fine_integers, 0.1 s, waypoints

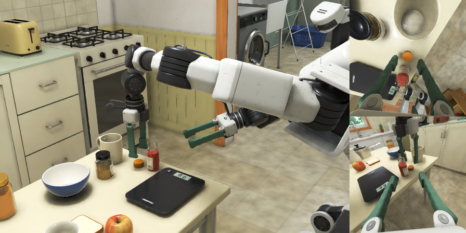R 575 237 94, 63 72 -28, 75 -66 0, 66. L 710 369 67, 0 0 -100, 26 -97 0, 59. Camera -195 1300 723, 57 -72 -38, -79 -61 -3
57496,23728,9418,-19810,-9059,-14927,6649,70987,36868,6657,-31130,-4087,54,5919

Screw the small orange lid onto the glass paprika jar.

57504,23712,9436,-19810,-9053,-14938,6649,70983,36882,6413,-31140,-4059,52,5919
